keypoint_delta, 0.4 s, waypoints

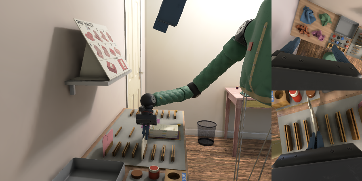R 44 485 1091, -10 82 -56, -98 0 19, 4. L 38 -32 286, -36 93 1, 5 0 100, 110. Base. Camera 573, 0 21 98, 100 1 0

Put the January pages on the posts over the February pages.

R500471504495498498504498497 L500500500
